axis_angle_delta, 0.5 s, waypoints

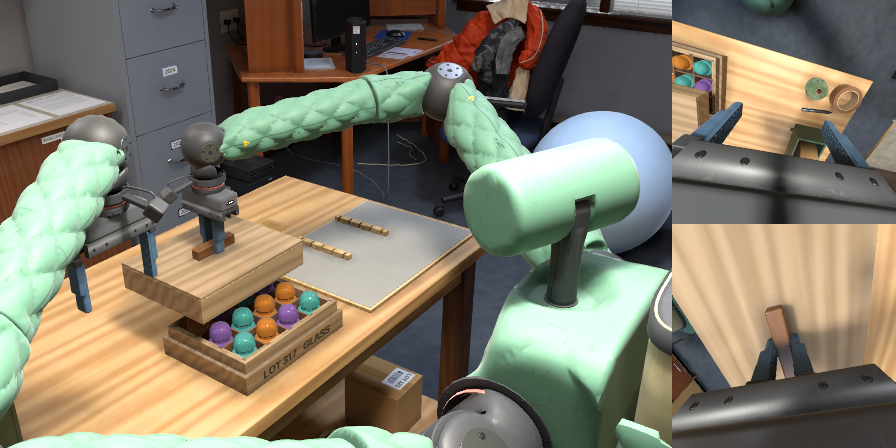R 786 -84 185, 1 -1 -100, 100 -3 1, 20. L 610 278 326, 0 0 -100, 0 100 0, 110. Base. Camera -214 875 883, 53 -73 -43, -81 -58 -2

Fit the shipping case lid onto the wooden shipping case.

right position: -9.6 0.4 -2.2; rotation: 0.06 0.97 0.23 0.4; gripper: 0.0
left position: 0.0 0.0 0.0; rotation: 1.00 -0.07 -0.07 0.1
base: 0.0 0.0 0.0
